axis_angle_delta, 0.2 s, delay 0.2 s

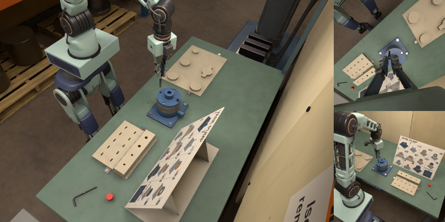R 417 49 216, -1 0 -100, 40 92 0, 10. Base. Camera 809 -616 924, -29 55 -78, 86 51 4

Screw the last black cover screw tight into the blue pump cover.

position: 0.4 -0.4 -2.0; rotation: -0.69 -0.72 -0.06 0.3; gripper: 0.0
base: 0.0 0.0 0.0
